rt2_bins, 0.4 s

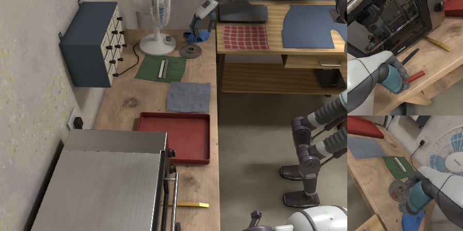R 661 -380 934, 0 -1 -100, 89 45 0, 47, tips 21 24 153, 30 92 155, 6 92 155. L 629 754 841, -1 0 -100, -100 8 1, 9, tips 21 -43 153, 29 -71 155, 6 -73 154. Base. Camera 677 1075 1855, 8 -67 -74, -100 -7 -4

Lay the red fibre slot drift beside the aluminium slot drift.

0 128 128 128 128 128 128 155 128 128 128 128 128 128 128 128 128 127 126 150 128 128 128 255 128 128 128 128 128 128 128 128 128 128 128 128
